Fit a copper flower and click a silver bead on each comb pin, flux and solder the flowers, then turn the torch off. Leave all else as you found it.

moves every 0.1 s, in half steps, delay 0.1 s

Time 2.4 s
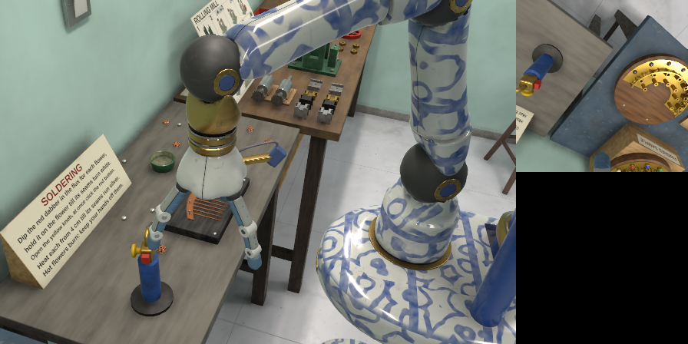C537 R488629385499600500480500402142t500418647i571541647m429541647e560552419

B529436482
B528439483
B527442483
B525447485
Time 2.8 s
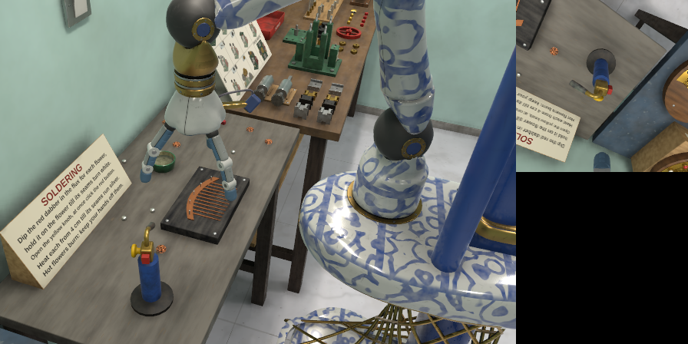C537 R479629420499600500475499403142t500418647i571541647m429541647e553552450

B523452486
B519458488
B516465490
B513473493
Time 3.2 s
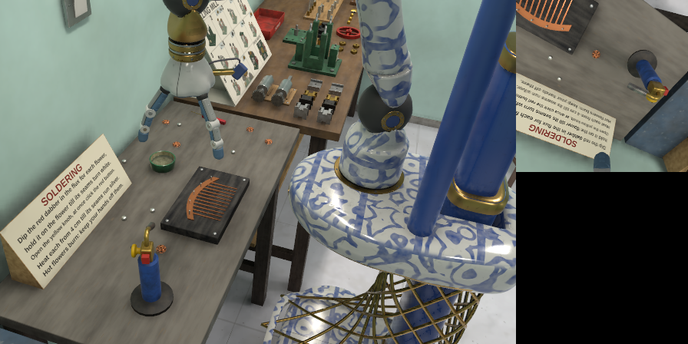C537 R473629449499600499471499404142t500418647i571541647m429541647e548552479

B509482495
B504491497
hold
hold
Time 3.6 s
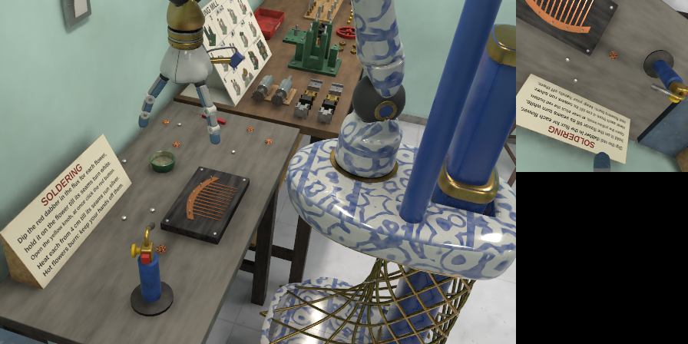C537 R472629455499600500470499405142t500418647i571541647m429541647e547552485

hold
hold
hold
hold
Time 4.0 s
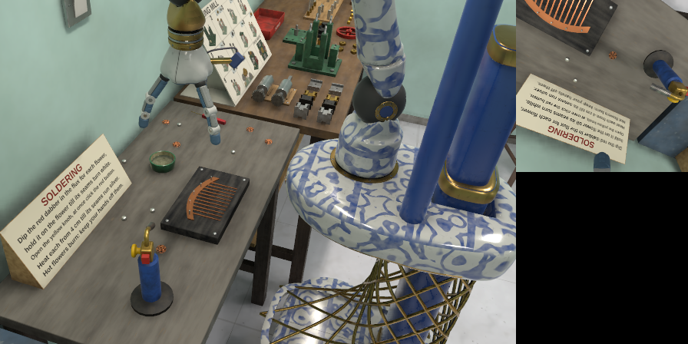C537 R472629455499600500470499405142t500418647i571541647m429541647e547552484

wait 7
R498502504502514506500t500503500i497498500m503499500
R498506507506528511500t500509500i493496500m507496500
R498510510507542515500t500512500i490494500m510494500
R496514514510550518500t500510500i491495500m509494500
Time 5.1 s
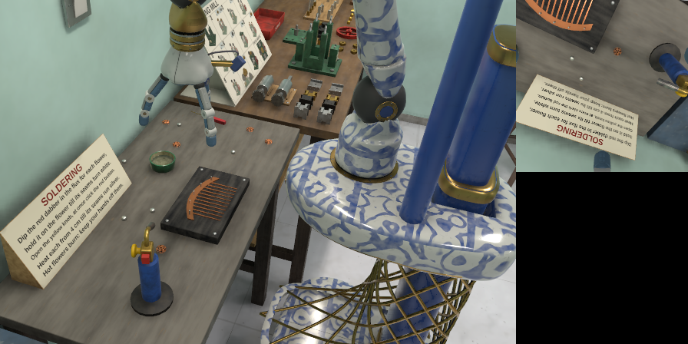C537 R472630456494600503457500410135t500425647i565538647m435538647e549552484

R496514514511552520500t500507500i491495500m509495500
R496514514511554520500t500506500i491495500m509495500
R495514512509556521500t500505500i491495500m509495500
R493514514509554521500t500506500i491495500m509495500
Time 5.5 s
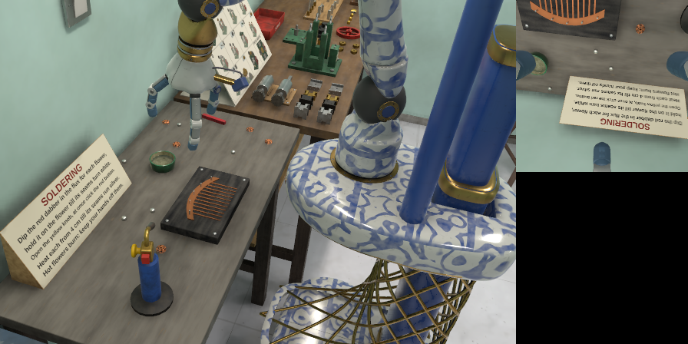C537 R470633459484598514425497433110t500435647i554531647m446531647e551551483

R493514514512554521500t500507500i491495500m509495500
R495514512512554521500t500508500i491494500m509495500
R495514512509554521500t500508500i490494499m510494499
R494514515509554521500t500508499i490494494m510494494
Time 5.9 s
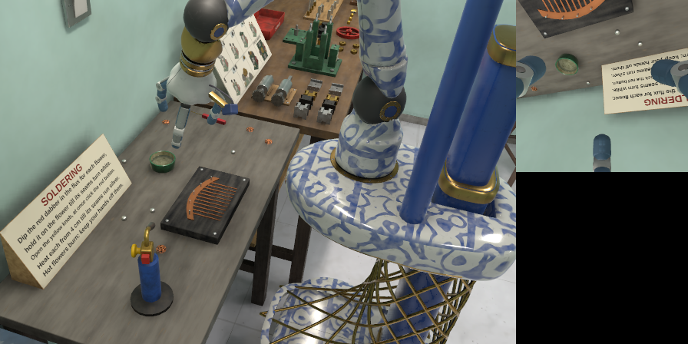C537 R469636462478593530406488467088t500444647i543525647m457525647e549552481

R493514514511556520500t500508500i489494490m510494490
R492514512511556520500t500508500i489494488m511494488
R493514514511554520500t500511494i490495491m510494491
R494514515509554521500t500512489i491495495m510495495
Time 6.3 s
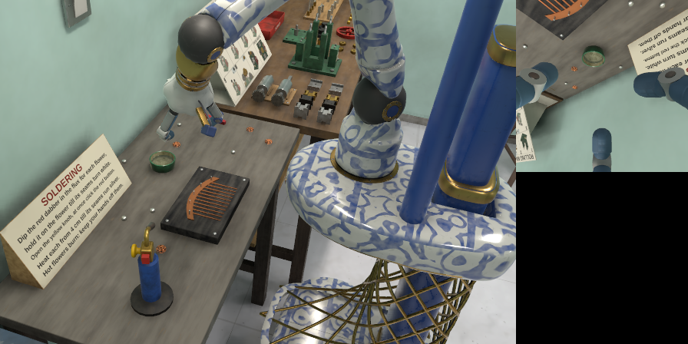C537 R467639465480588543403477501062t500453647i530517637m470518637e545554477

R493514514509554521500t500512487i498499498m502499498
R492514512511554520500t500511492i496498500m504498500
R490514513512556521500t500508496m502498500
R493514514511554520500t500507499
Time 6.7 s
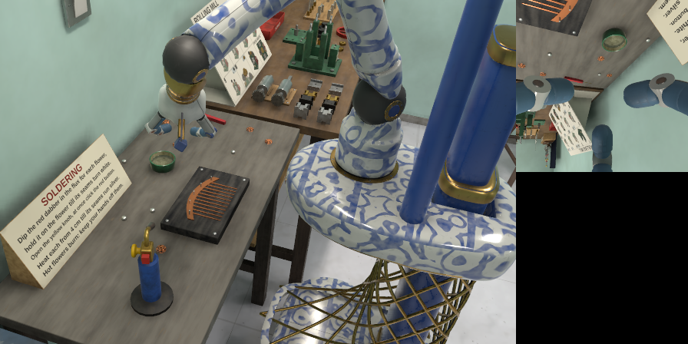C537 R466642469489581557417460540039t500471633i522513633m477513633e535559470

R495512512508546516500t500498500i495497497m505497497
R495510509506534513500t500503500i500499500m501500500
R497506505505518509500i501500500
R500500503503506503500
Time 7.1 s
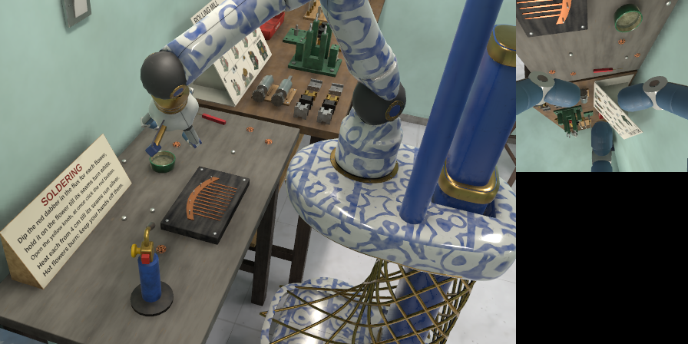C537 R465644471499577564438449560032t500474633i519511632m481511632e530563467

hold
R500500500
R498502501
R495510512509498498500
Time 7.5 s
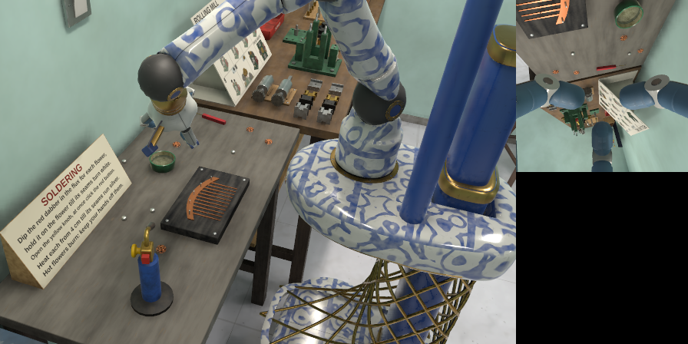C537 R465644471499577564439449560032t500476633i521512632m480512633e530563467

R488520526519494495500
R479532538529492491500
R476538546535490489500
R477534542531492490500
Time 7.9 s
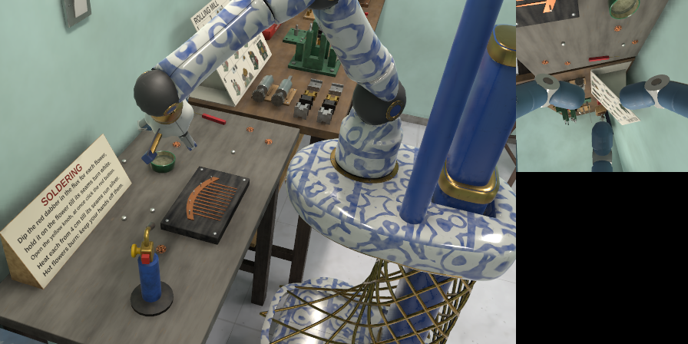C537 R462648476500568573435444552032t500476633i521512632m480512633e525567464

R484522528522494495500
R493510516512496498500
hold
R500500500
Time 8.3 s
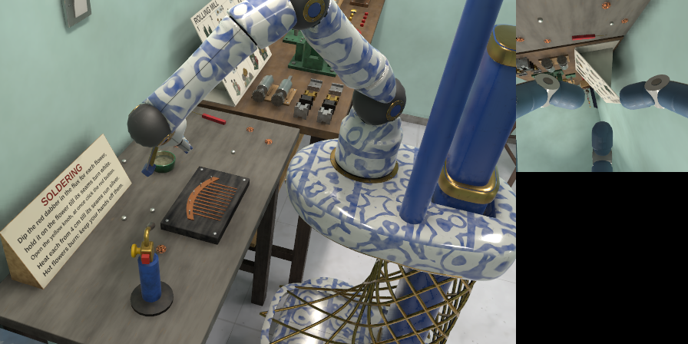C537 R459653483499555584430440539032t500476633i521512632m480512633e520573460

hold
R500502503
R500510516493500501500
R498522533484498500500
R495536553474498500500
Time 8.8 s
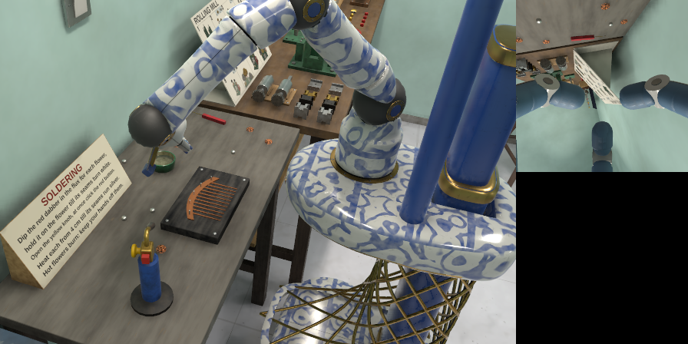C537 R459655486499557582430441540032t500476633i521512632m480512633e520572463

R495548569466498500500
R494554580460498499500
R495558585459498500500
R493560586457498502500
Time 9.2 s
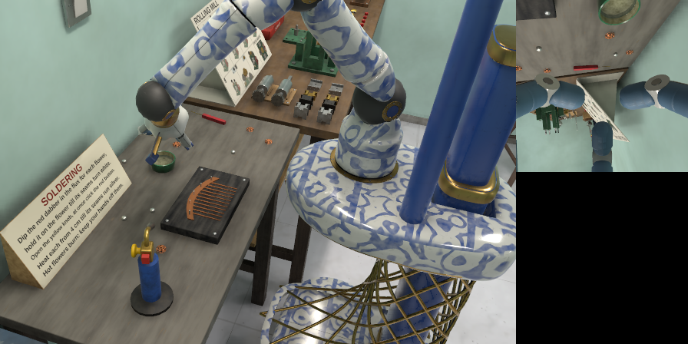C537 R457666500498575566429452552032t500476633i521512632m480512633e520568476

R492560584456498500500
R492558584457498499500
R493560586457498499500
R492560587457496499500
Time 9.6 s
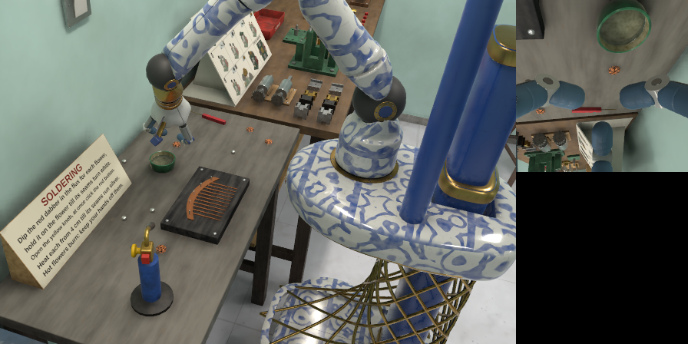C537 R455679518498592540428471563032t500476633i521512632m480512633e517569493

R490560586459496497500
R492558582461498496500
R493554573463498496500
R496542558470498499500
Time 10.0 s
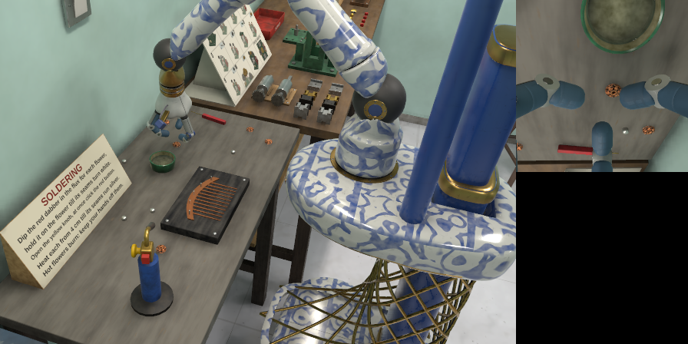C537 R454692535499599512427491567032t500476633i521512632m480512633e513578517

R496528539482498500500
R500512518490498500500
hold
R500500500500500500500
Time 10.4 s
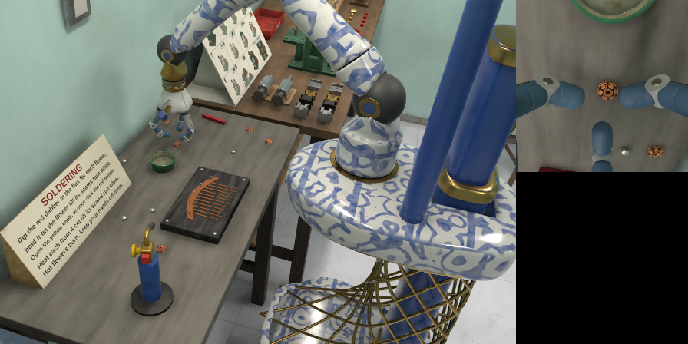C537 R453697542500600500426500567032t500476633i521512632m480512633e514583526

hold
R500502500
R498514507
R495528512
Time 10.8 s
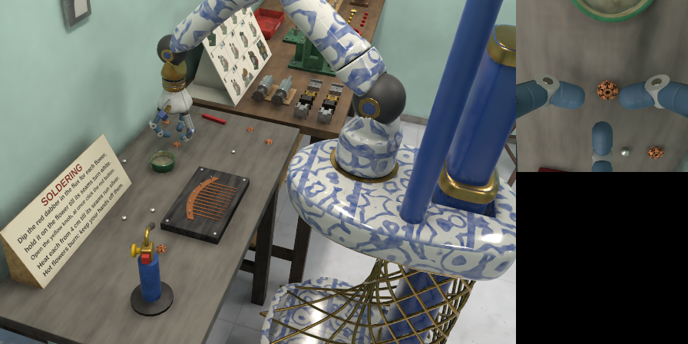C537 R453698542500600500426500567032t500476633i521512632m480512633e513584526

R493538514
R495540512
R498532507
R500524503
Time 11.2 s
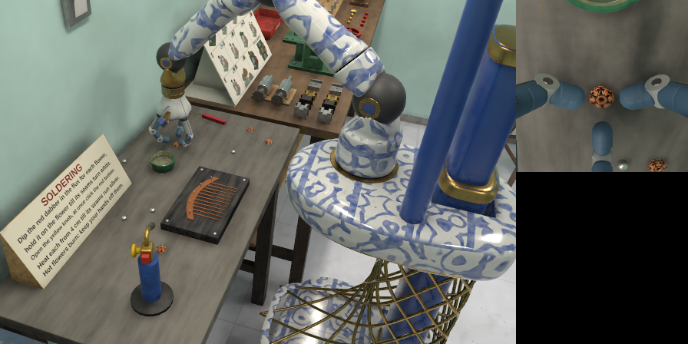C537 R452706545500600500426500567032t500476633i521512632m480512633e510590528

R500512500
hold
hold
R500504500
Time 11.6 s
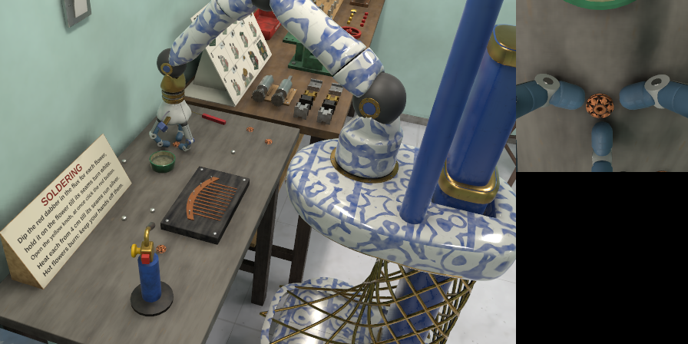C537 R452708545500600500426500567032t500476632i521511632m480511632e509591528

R500506500
Rt500499500i500500501m499500501
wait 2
Rt500504501i496498501m504498501
hold
Rt500504500
Rt500504500i496498500m504498500
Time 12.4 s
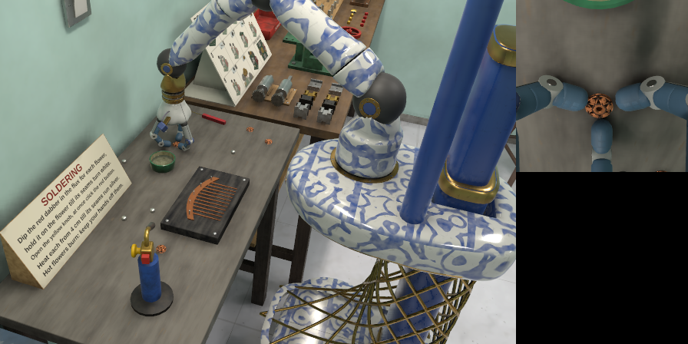C537 R452708545500600500426500567024t500480632i517510632m483510632e509591528

Ri496498500m504498500
Rt500503501i496498501m504498501
Rt500503501i496498501m504498501
Rt500500499i499500499m501500499
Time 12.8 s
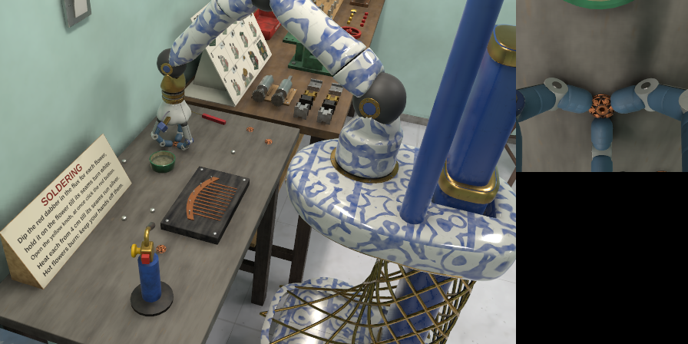C537 R452708545500600500426500567017t500483633i514508633m486508633e509591528

Rt500501498i496498497m503498497
hold
R503498497
R502486496i497499499e508492504
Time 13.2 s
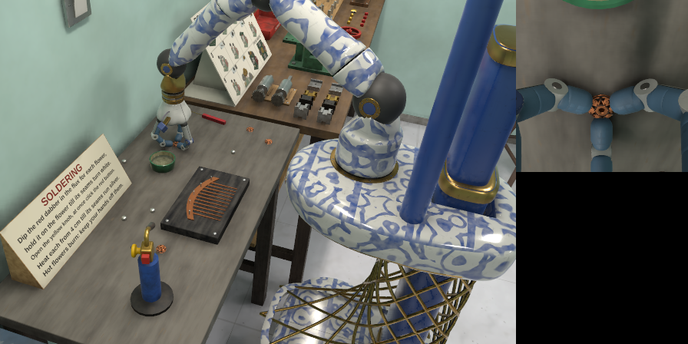C537 R452708545500600500426500567017t500483631i514508631m486507631e509591528

R510474481m503499499
R528470459500498500500
R542470437
R547470425500496500500i498498498
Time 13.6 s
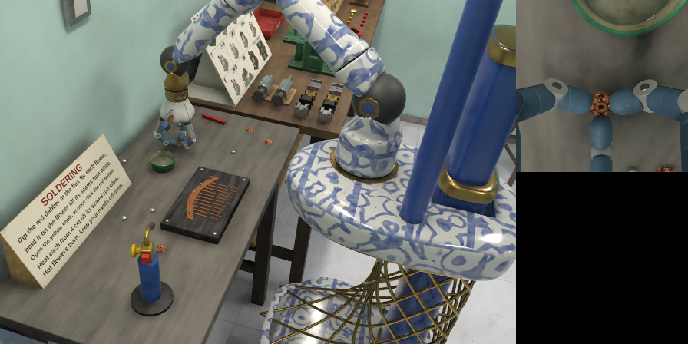C537 R456703539500600500425499566016t500483632i513508632m487507631e512586526

R550472420
R553470417499496498500
R553470420
R552470418500496497500
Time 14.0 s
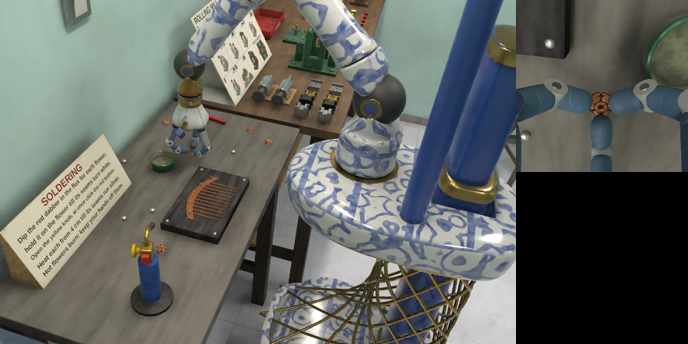C537 R468696520499600500424499564016t500483632i514508631m487507631e520571514

R550472420i498498499
R547474425499496498500
R538478440
R530484457
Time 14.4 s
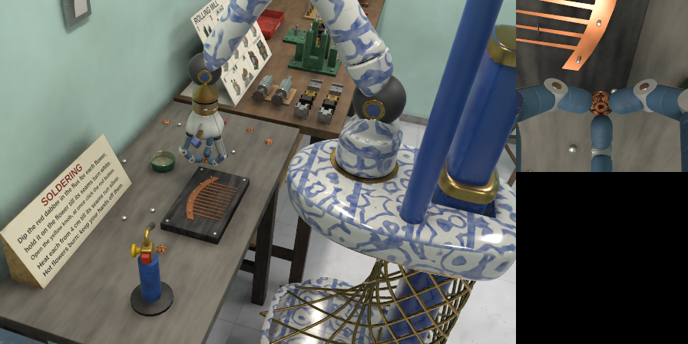C537 R478691504499600501422499563016t500483632i514507632m487507631e526563505

R517492473
R507496489
hold
Rm502499499
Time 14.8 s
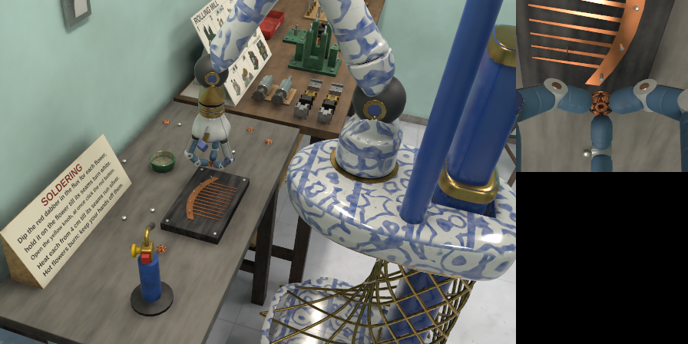C537 R480690500500600500422500563016t500483632i514507632m487507631e528562503

hold
R499508498i498498498
R499522498
R499532498
R499538498
